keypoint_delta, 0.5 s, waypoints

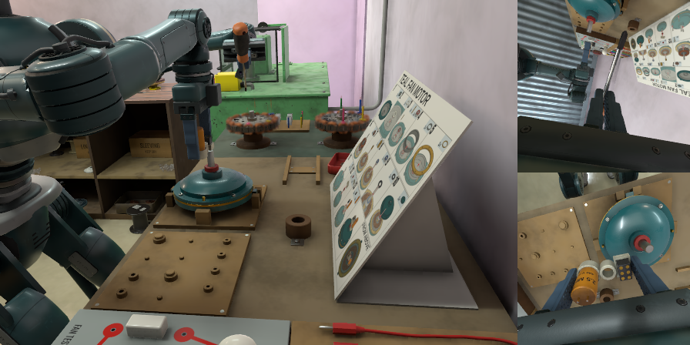R -122 230 746, -1 100 0, 14 0 99, 77. L -43 119 1055, -1 25 -97, 100 0 0, 5. Base. Camera 386, -2 36 93, 100 5 0

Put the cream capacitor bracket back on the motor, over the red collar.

R525501561502501505501500495 L500500500495500500504500500 B500500500
